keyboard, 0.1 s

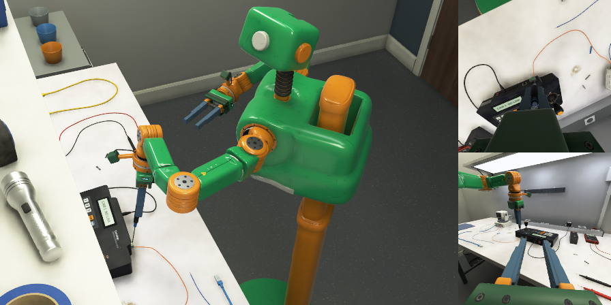R -56 1165 1397, -63 10 -77, -76 9 64, 35. L -185 1211 1086, -15 97 -20, 11 -18 -98, 12. Camera 1353, 3 68 74, 100 -4 0

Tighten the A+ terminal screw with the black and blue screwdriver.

L> s1 k2 e11 l2 x12
